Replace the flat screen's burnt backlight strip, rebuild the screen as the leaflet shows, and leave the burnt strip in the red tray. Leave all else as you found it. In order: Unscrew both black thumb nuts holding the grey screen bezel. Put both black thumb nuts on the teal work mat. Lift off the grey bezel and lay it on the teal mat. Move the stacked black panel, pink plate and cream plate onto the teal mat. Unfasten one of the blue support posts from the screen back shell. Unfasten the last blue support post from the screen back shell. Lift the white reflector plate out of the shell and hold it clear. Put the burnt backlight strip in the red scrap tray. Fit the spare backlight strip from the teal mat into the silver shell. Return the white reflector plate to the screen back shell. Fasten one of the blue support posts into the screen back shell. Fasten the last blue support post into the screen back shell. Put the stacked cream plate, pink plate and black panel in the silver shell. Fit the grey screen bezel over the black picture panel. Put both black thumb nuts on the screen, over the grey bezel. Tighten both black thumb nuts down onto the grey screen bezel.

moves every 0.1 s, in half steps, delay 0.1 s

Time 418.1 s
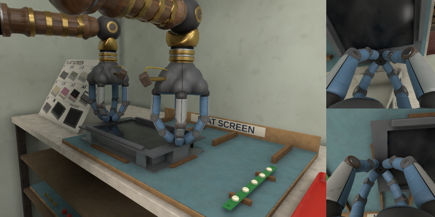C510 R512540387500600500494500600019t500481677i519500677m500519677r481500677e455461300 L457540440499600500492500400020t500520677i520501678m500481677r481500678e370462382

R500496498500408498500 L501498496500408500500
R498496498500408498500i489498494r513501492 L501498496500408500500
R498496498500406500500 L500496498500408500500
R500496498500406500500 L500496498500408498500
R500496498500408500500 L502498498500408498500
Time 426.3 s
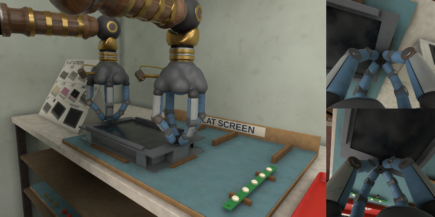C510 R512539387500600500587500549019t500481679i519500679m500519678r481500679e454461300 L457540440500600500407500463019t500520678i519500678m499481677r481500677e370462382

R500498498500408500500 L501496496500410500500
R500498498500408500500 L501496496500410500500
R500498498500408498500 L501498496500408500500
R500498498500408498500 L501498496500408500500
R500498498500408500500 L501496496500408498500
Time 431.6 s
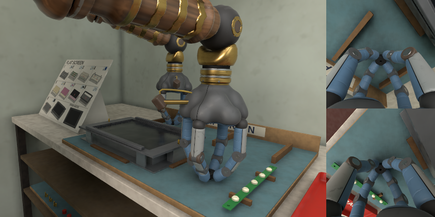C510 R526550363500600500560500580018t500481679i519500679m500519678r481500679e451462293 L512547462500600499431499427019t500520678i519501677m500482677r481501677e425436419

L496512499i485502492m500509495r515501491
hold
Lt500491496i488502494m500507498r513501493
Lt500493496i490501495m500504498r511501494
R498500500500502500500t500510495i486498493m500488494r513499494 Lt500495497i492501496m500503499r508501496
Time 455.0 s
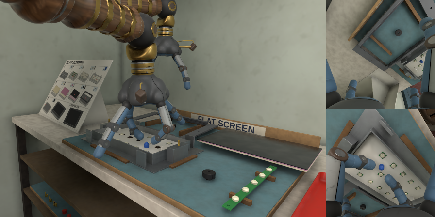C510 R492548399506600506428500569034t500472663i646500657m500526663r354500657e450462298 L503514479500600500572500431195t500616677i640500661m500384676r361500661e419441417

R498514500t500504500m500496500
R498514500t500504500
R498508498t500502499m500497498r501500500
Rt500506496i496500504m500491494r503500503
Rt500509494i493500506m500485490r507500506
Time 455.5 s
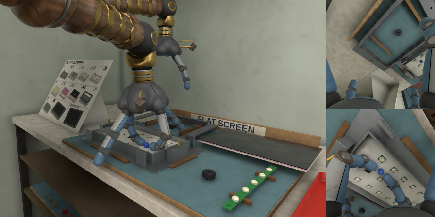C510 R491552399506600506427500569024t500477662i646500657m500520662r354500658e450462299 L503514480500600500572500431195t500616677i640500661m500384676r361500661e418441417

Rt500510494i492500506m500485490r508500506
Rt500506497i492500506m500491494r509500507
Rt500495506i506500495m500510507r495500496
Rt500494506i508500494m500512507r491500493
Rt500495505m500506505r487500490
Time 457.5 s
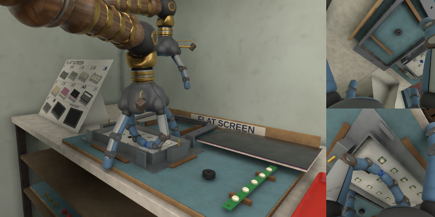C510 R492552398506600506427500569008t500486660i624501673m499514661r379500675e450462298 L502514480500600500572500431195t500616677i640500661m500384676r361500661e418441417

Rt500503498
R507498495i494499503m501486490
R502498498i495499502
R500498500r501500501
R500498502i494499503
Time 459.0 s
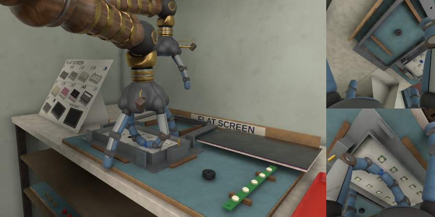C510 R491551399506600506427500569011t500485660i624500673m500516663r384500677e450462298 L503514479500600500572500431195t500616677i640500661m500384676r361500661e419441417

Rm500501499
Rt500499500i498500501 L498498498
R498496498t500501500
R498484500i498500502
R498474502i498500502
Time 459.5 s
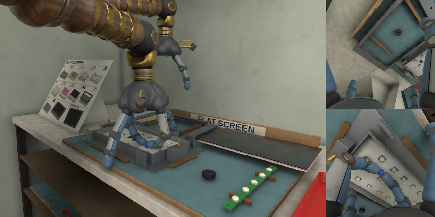C510 R492551399506600507428500569014t500483660i623500673m500517662r384500677e450462298 L503514479500600500572500431195t500616677i640500661m500384676r361500661e418441417

R494474509498500502500t500499501i509500495m500502500r487500493
R488480520t500498502i516500490m500502501r483500491
R482486531498500502500t500497502i516500489m500502501r479500487
R478488543497500504500t500498502i514500489r484500489
R471492560495500505500i509500493m500501501r486500490
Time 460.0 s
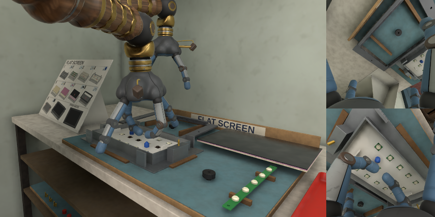C510 R489545405505600505428500569017t500482662i637500665m500519662r366500667e453461301 L503514479500600500572500431195t500616677i640500661m500384676r361500661e419441417

R465496573495500505500t500499501i507500495r491500493
R464498577495500507500r494500495
R463498571495500507500i501500499
R472496556497500506500
R479498537
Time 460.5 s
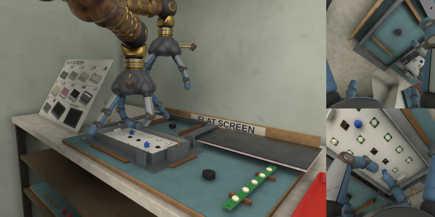C510 R480545423501600499428501569019t500481663i645500659m500519663r355500658e465456321 L503514480500600500572500431195t500616677i640500661m500384676r361500661e418442416

R489498516i503500497
hold
hold
hold
hold
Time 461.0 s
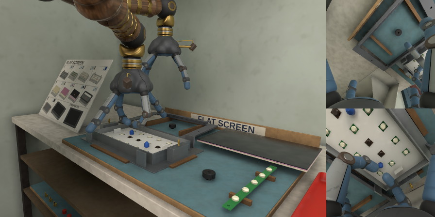C510 R477545428499600499428500569019t500480663i644500659m500519663r354500658e467454326 L502514479500600500572500431195t500616677i640500661m500384676r361500661e418442416

hold
R500512498500498502500t500499500m500501500
R500522498
R498520498
R498516498500500500500m500501500
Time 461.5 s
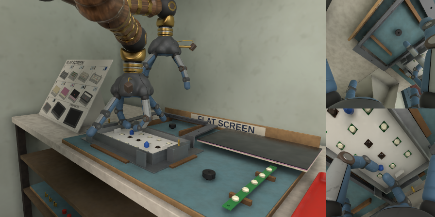C510 R477549428498600499427500569021t500480663i644500659m500520663r354500658e467453327 L503514480500600500572500431195t500616677i640500661m500384676r361500661e418442416

R500514498
R500512498
R498508498
hold
hold
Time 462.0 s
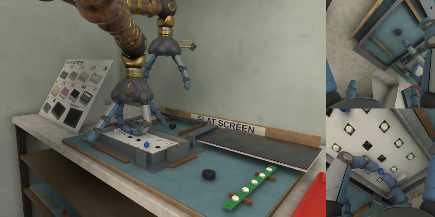C510 R477552428498600499427500569021t500480662i644500659m500520663r354500658e468453329 L503514479500600500572500431195t500616677i640500661m500384676r361500661e418442416

Rt500502500i502500498m500498500
Rt500504500m500495500
hold
Rt500504500m500496500
Rt500504501m500496501
Rt500504501m500496501
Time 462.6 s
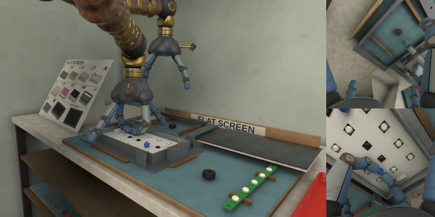C510 R477552428498600499427500569012t500484662i643500660m500516662r354500658e468453329 L503514480500600500572500431195t500616677i640500661m500384676r361500661e418442416

Rt500501499m500497498r501500501
Rt500504495i499500500m500492493r506500505
Rt500507493i495500504m500488489r508500506
Ri492500506m500488490r508500506
Rt500508495i494500505m500488492r508500506
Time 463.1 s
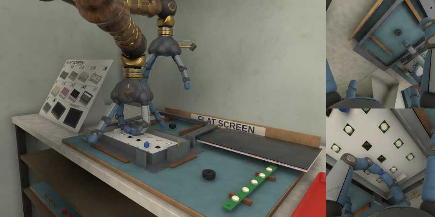C510 R477552428498600499427500569008t500486661i637500665m500514661r360500663e468453329 L503514480500600500572500431195t500616677i640500661m500384676r361500661e418442416

R498498498i496500503m500488492r508500506
R498498500i498500501r508500505
R496498501r508500505
R495498503r508500505
R493498503i496500503r508500505
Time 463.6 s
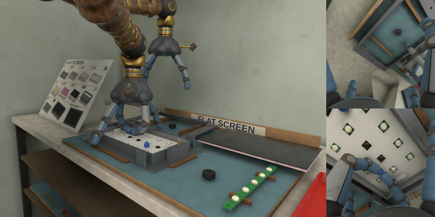C510 R477552428498600499427500569008t500486662i630500670m500513662r372500670e468452329 L503514479500600500572500431195t500616677i640500661m500384676r361500661e418442416

R493498503i494500503r509500505
R493498503i495500503r508500504
R493498505i501500499r506500503
R491498505
hold
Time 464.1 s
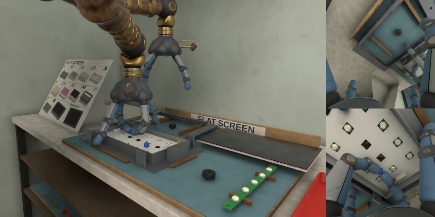C510 R477552429498600499427500569008t500485662i622499675m500513662r381500676e468452330 L503514479500600500572500431195t500616677i640500661m500384676r361500661e418442416

R496498501
R498498498
R501498494
R503498494
hold
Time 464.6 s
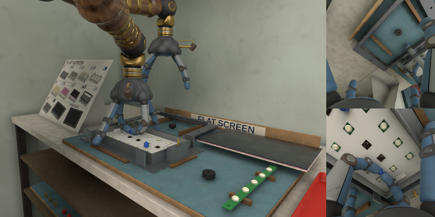C510 R477552428498600499427500569008t500485662i624500674m500513662r382500676e467453329 L502514480500600500572500431195t500616677i640500661m500384676r361500661e418442416

R501498496
hold
hold
hold
hold
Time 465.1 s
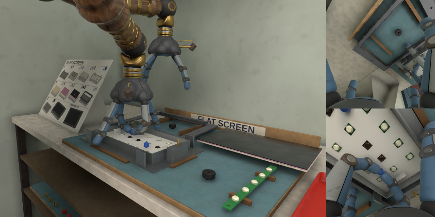C510 R477551428498600499427500569008t500486662i624500674m500513662r383500677e467453329 L502514480500600500572500431195t500616677i640500661m500384676r361500661e418442416

R501500496
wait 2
Rt500506496i504500498m500491494
Rt500502498i501500499m500497498
Rt500499500i499500500m500501500r500499500
Rt500498500i499500501r500499500
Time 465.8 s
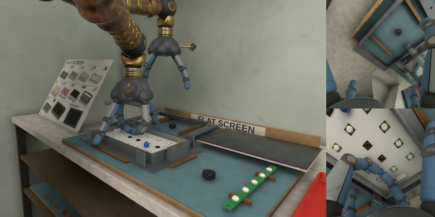C510 R477552428498600499427500569008t500486662i626500673m500514662r383500677e467453329 L503514480500600500572500431195t500616677i640500661m500384676r361500661e418442416

Rt500498500m500501500r500499500
Rt500498499m500502499r501500500
Rt500497500i501500499m500504500r496500498
Ri502500499m500504499
R501496496r495500498
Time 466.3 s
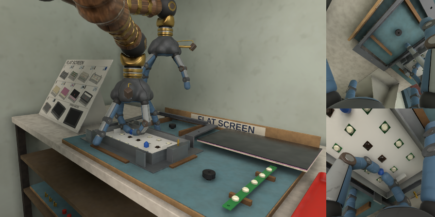C510 R477552428498600499427500569015t500483662i625500674m500517662r382501676e467453328 L503514480500600500572500431195t500616677i640500661m500384676r361500661e418442416

R500482498m500501500r498500499
R500466498i507500495r491500495
R503460492i509500494m500500501r484500490
R508462487t500499500i515500489r484500489
R516468478i513500490r486500489
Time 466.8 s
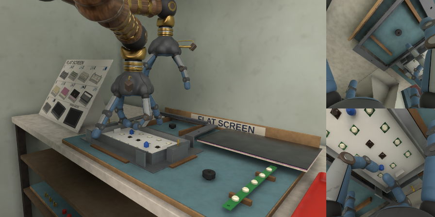C510 R478546427498600499427500569019t500481662i631500669m500520662r371500671e467454326 L503514480500600500572500431195t500616677i640500661m500384676r361500661e418442416

R524472468r490500492 L499498494
R539480452i505500495 L494502477
R551488438i503500497r496500497 L486506453
R560492425i504500497r498500499 L478512427
R565496420i503500497 L476516406
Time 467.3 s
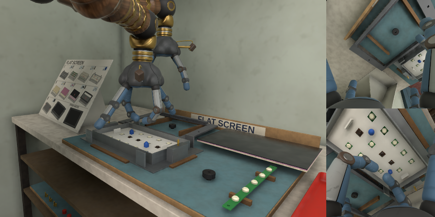C510 R485539419498600499427499569020t500480662i642500661m500520663r355500659e465457316 L502515476500600500572500431195t500616677i640500661m500384676r361500661e416444413

R567500418i504500496 L471520398
R567500420498500498500 L470522393
R569500421r499500499 L470522393
R567500420 L470522393
R567498420500500498500 L470522393
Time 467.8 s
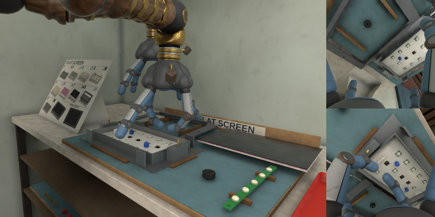C510 R506539395498600500427499568020t500480663i646500657m500520663r356500659e458461303 L494520447501600501572500431195t500616677i640500661m500384676r361500661e401455397

R567498420 L470522395
R562500426 L472526402
R554500434 L474534414
R541498450 L480544438
R528498466498502498500 L489552459
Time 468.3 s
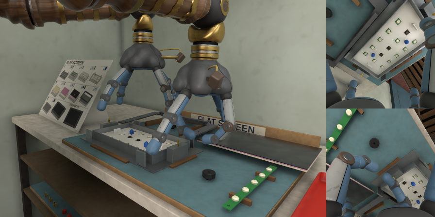C510 R524539374498600500427499568020t500480663i646500657m500520663r356500659e454462297 L486528419500600501572500431195t500616677i640500661m500384676r361500661e387460386

R513498484 L493550481
L495540493
L496520497
L498504500
hold
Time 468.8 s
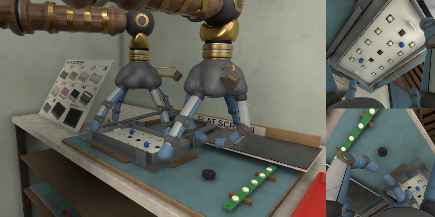C510 R528538369499600500428500569020t500480663i646500657m500520663r356500659e454462296 L485540413500600500572500431195t500616677i640500661m500384676r361500661e384461384

hold
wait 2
R498498502 L498500502
R496498501
hold
hold
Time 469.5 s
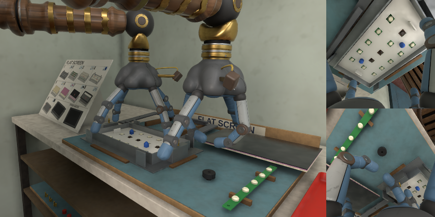C510 R527538370499600500428500569020t500480663i646500657m500520663r356500659e454462296 L485540414500600500572500431195t500616677i640500661m500384676r361500661e384461385

hold
Lt500505497m500497498
hold
Lt500504497
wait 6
L498510502
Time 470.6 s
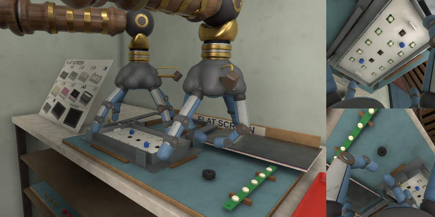C510 R527538370499600500428500569020t500480663i646500657m500520663r356500659e454462296 L485540414500600500572500431195t500620673i640500661m500381674r361500661e384461385

L496520501
L496522499
L498516500
L498514500
L498514500
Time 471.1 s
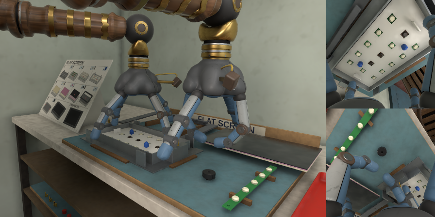C510 R527538370499600500428500569020t500480663i646500657m500520663r356500659e454462296 L484544414500600500572500431195t500620673i640500661m500381674r361500661e385460385

L498514500
L498512500
L498508500
hold
hold
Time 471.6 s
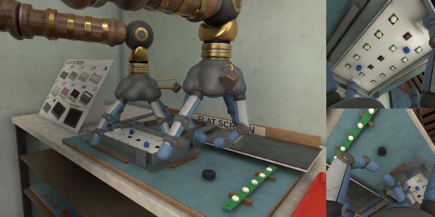C510 R527538370499600500428500569020t500480663i646500657m500520663r356500659e454462296 L484548414500600500572500431195t500620673i640500661m500381674r361500661e385460385

hold
Lt500484505m500513504
Lt500483505
Lt500484505m500512504
Lt500484505m500519506
Lt500482506m500521507
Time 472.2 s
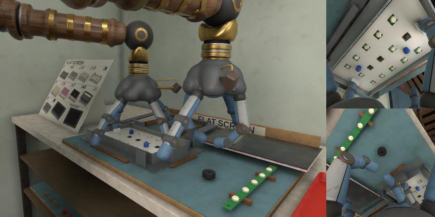C510 R527538370499600500428500569020t500480663i646500657m500520663r356500659e454462296 L484548414500600500572500431195t500613676i640500661m500384674r361500661e385460385

hold
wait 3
L496492499
L496486499
L498484500
L498482502
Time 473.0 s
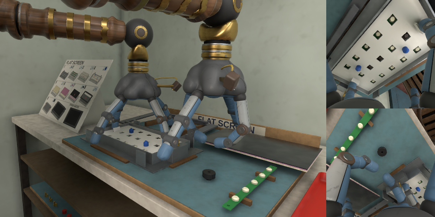C510 R528538370499600500428500569020t500480663i646500657m500520663r356500659e454462296 L484546414500600500572500431195t500613676i640500661m500384675r361500661e385460385

L498482502
L498480502
L498470500
L500460502
L502458513
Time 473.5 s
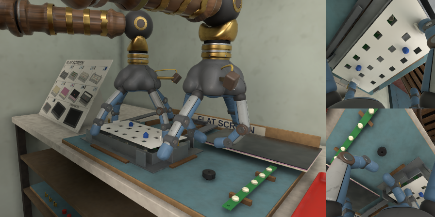C510 R527538370499600500428500569020t500480663i646500657m500520663r356500659e454462296 L484540414501600500572500431195t500612677i640500661m500383674r361500661e384461384

R495500503 L506460525
R485500514 L511464541
R473502528 L515466555
R456504545 L519468574
R441504559 L523470587
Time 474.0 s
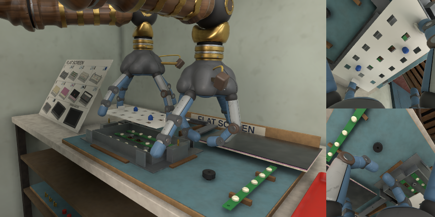C510 R523539374499600500428500569020t500480663i646500657m500520663r356500659e454462297 L487530425500600500572500431195t500612677i640500661m500383674r361500661e388460387

R434504566 L524470594
R429506569502500498500 L524470596
R429506571 L524470596
R427506570 L524470594
R429506571 L524468594
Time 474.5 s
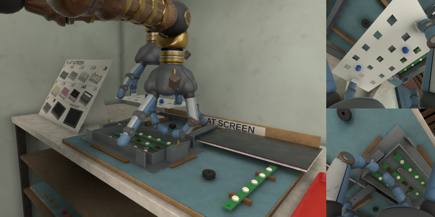C510 R505541393500600500428501569020t500480663i646500657m500520663r356500659e455461301 L495522452500600499572500431195t500612677i640500661m500383674r361500661e403454399

R431506567 L525470592
R436504564 L524472585
R441504557504498501500e525490533 L521474577
R456502541 L514478559
R473500526502500500500 L508484536
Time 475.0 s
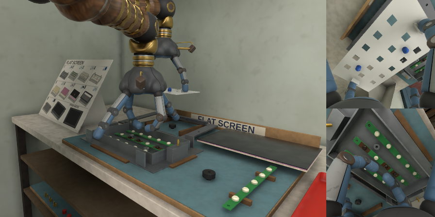C510 R487543411501600500427501569020t500480663i646500657m500520663r356500659e461459310 L501516476500600499572500431195t500612677i640500661m500383674r361500661e416444413

R484498511 L504490515
L502494502
hold
R500500498
L498498498
